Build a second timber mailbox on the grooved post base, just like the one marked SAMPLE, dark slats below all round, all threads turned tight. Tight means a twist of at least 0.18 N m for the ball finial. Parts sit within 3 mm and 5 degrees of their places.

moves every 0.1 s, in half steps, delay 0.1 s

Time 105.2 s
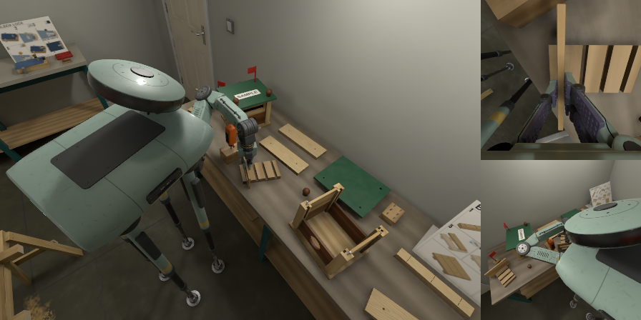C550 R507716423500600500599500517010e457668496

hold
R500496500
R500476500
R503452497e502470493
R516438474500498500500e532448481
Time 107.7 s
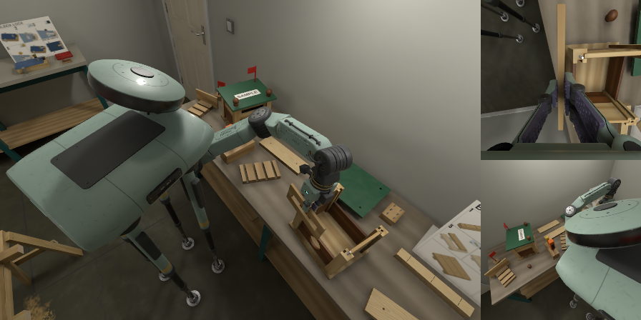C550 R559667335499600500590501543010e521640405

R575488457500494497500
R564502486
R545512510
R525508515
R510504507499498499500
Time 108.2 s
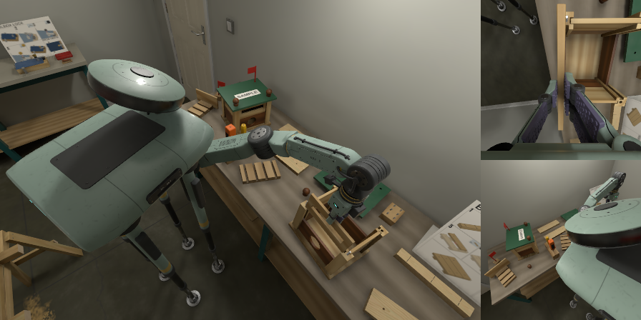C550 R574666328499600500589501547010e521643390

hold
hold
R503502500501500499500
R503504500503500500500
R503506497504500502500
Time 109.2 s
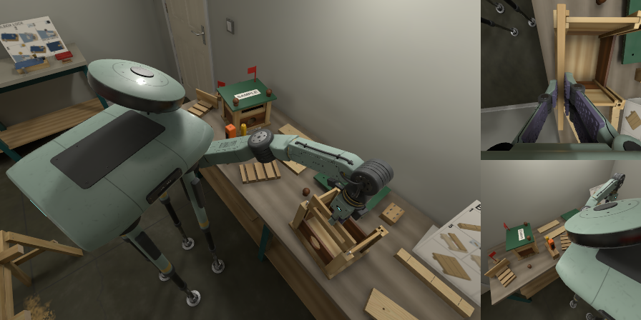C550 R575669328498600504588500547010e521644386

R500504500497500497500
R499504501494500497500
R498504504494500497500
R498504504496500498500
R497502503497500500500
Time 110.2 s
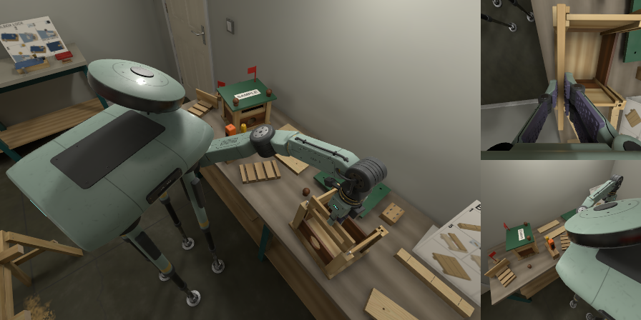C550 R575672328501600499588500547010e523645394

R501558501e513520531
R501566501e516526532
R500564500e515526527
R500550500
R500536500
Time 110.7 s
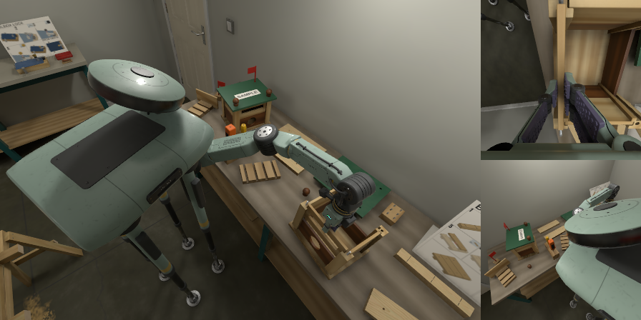C550 R575688328501600500588500547010e527651401

R500524500
hold
R500502500
hold
hold
R500500500500500500522
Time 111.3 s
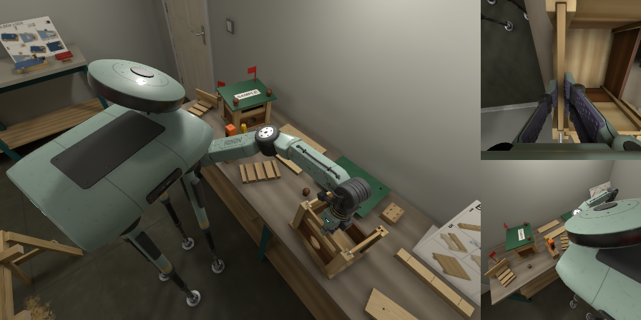C550 R575691328500600500588500547010e527653402

hold
hold
hold
hold
hold
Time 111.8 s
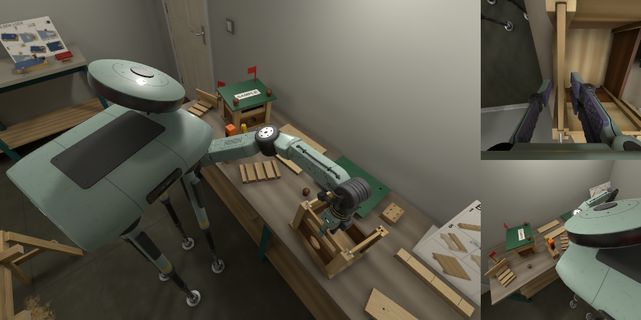C550 R575691328501600500588500547032e527653402

R500496500
R500476500
R496452504500498500500
R479442531500492500500e487464527
R463444560501484499500
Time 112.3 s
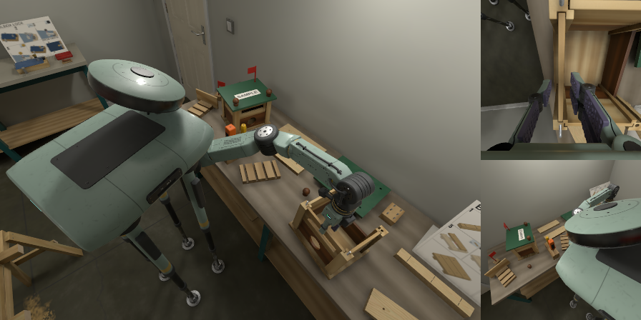C550 R573682330501600499587500549032e526648403

R452456584500478500500
R447472589500478500500
R445486590501476501500e473478603
R444494592500476503500e465480602
R444498592500476503500e463490601
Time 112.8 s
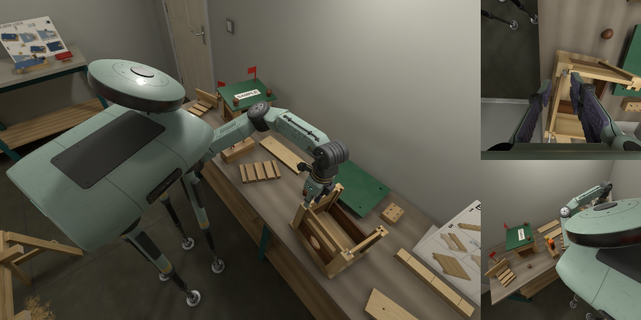C550 R559675354502600499574499567032e519641431

R444500595500474503500e470514597
R444500592500476503500e471522591
R445500593501476501500e457510588
R444500595503474503500e445502585
R444500592501476504500e440504582
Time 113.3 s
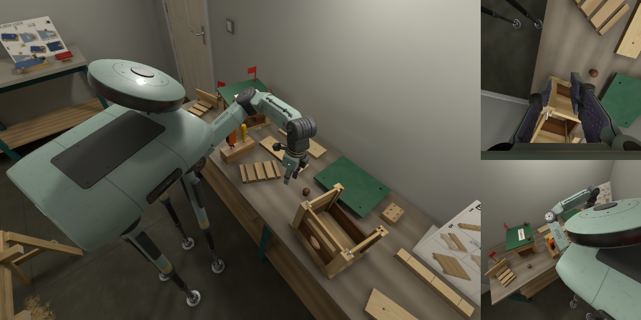C550 R544675379502600500557499582032e507644457

R444500592500476503500
R442500593501474501500
R442500593501474501500e412502573
R444498595501474501500e402500568
R441498595500476503500e405510562
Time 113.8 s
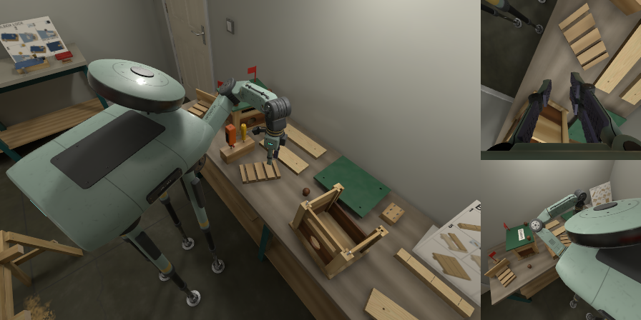C550 R528674404502600500536499593032e485645478

R441498595500476503500
R444500595501474501500
R442500593501474501500e396518541
R442500593500476503500e375500528
R442498593500476503500e368498518
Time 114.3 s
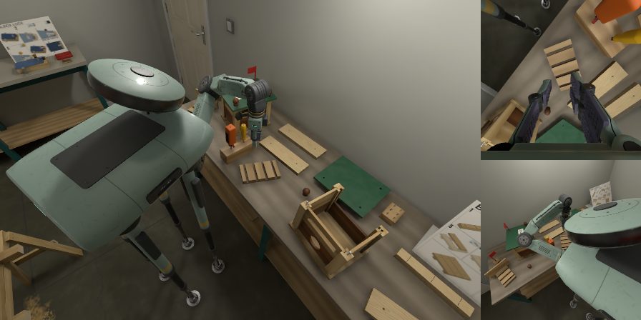C550 R513674430501600500514500599032e456650491

R444498592501476501500e373498505
R447500586501476501500e381500497
R466500551501486501500e431500494
R490500518
R501500501
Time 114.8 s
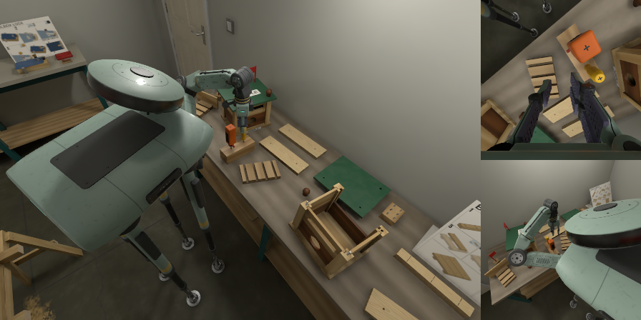C550 R502674447501600500498500600032e433651491

hold
R496500507500498500500
R476500539500488500500e442490486
R454500574500480500500e403496479
R442498588500476500500e393498469
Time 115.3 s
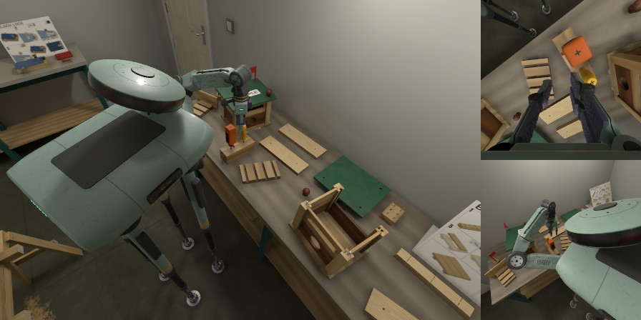C550 R497674455501600500490500600032e422650489

R444500592500476500500e396492458
R444502592501476501500e409492456
R444502592501476501500e427502464
R445510590501476501500e435498460
R445520590503474500500e442504464
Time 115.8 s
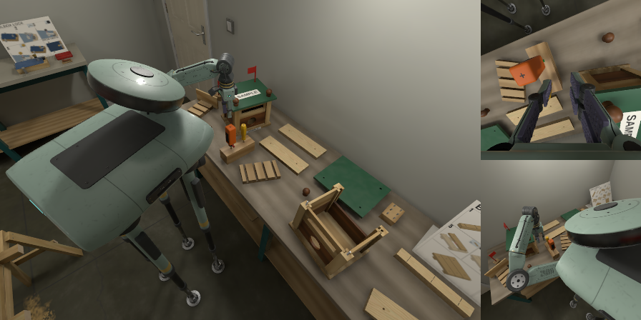C550 R482675480500600500468500595032e399650478

R445524590503474500500e453514473
R447526589501476501500e458500468
R447526589501478501500e467496471
R447524586503478500500e475510485
R448526588503476500500e482520495
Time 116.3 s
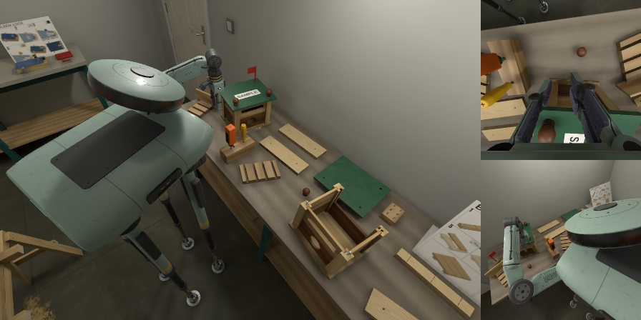C550 R466682504500600500447500585032e388652471

R448528588501476501500e487518498
R448528588501476501500e493516501
R448526588503476500500e497516506
R447526589503478500500e501516510
R448528591503478500500e507514513
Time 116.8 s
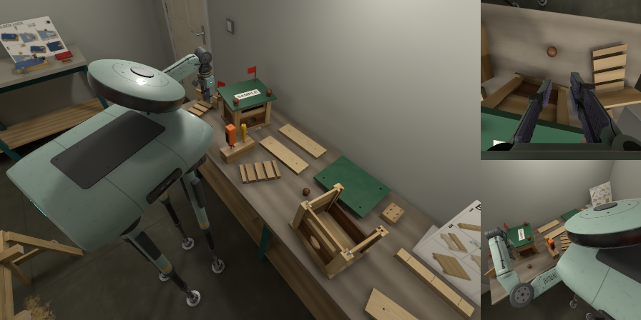C550 R452689528500600500430500571032e386657472

R448528591501476501500e512514516
R448526591501476501500e519512520
R449526589503476500500e522512523
R449528589503476500500e526512525
R448528591501476501500
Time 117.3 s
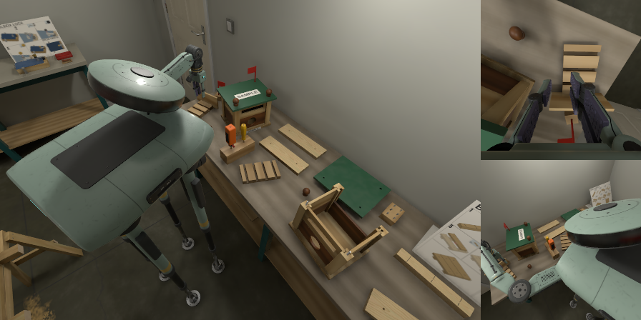C550 R436697553500600500415501553032e392660478

R454526585501478501500
R463524568504482502500
R476518545504488502500
R489510524
hold
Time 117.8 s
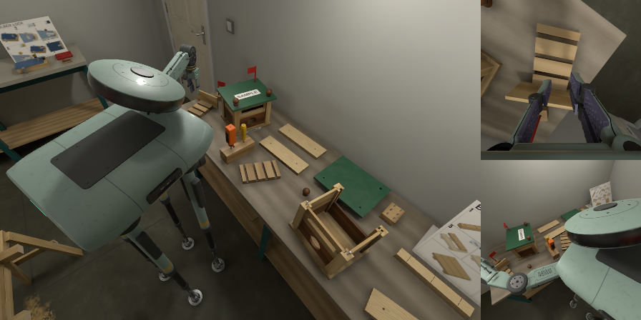C550 R427702568500600500409500541032e400664485

R503500503
hold
B501500500
B509496500
B523490501
B536485501
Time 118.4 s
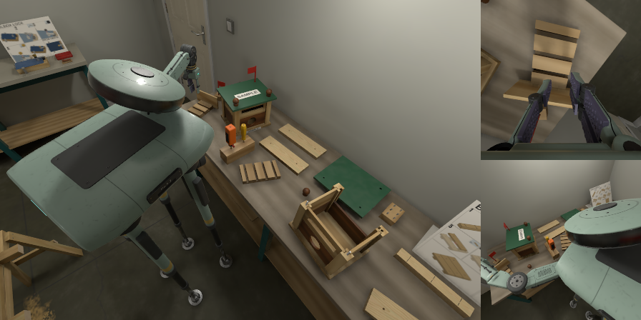C550 R429702569500600501409500541032e404664487

B541483501
B536484501
B523490501
hold
hold
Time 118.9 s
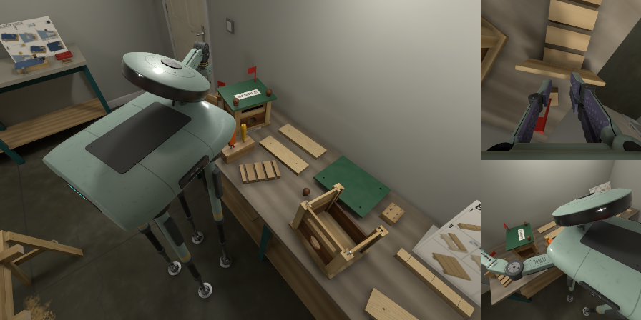C550 R445702580499600501409499541032e418664496

hold
hold
hold
hold
hold
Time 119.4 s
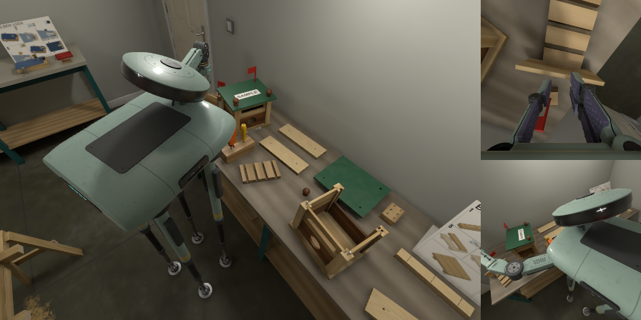C550 R444702580500600501409499541032e417664496

R500502500500514500500
R500502500500530500500
R501502499500542500500
R501504499500552500500
R501506499500558500500e497502500
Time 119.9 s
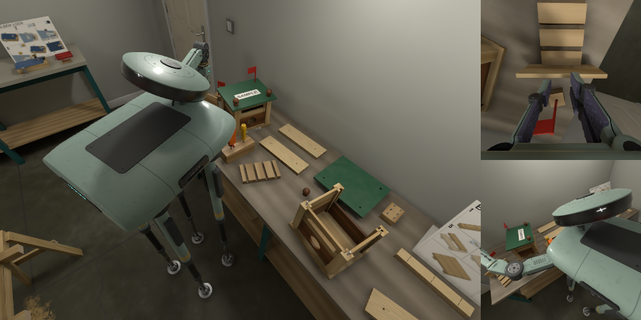C550 R444703579500600501425499567032e417665496

R499504499500558500500
R499504499500560500500
R501504499499560499500
R501506499499558501500e501500501
R501506499499558501500
